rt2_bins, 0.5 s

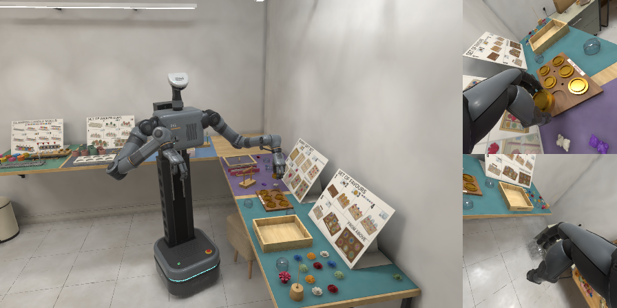R 469 -190 262, -1 -1 -100, 98 21 -1, 63, tips 17 7 124, 27 86 125, 6 86 125, -13 40 66. L 502 438 113, -1 0 -100, -95 31 1, 48, tips 17 -15 124, 27 -81 124, 6 -79 125, -14 -43 57. Base. Camera 1742 -675 871, -79 50 -35, 54 84 -1

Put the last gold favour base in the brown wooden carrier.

0 128 128 128 128 128 128 89 128 128 128 128 128 128 128 128 128 128 128 128 149 107 80 128 128 124 166 128 128 128 128 128 128 128 128 128 128 128 128 128 128 128
